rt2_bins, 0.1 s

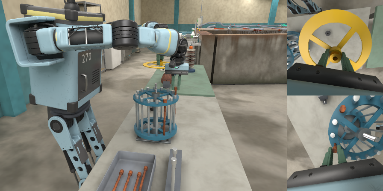R 519 23 264, 0 0 -100, -100 -2 0, 15. L 394 361 326, -1 0 -100, 33 95 0, 37. Base. Camera 559 -950 571, -20 92 -34, 98 20 -1

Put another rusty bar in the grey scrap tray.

0 128 128 147 128 128 128 255 128 128 128 128 128 128 191 128 128 128
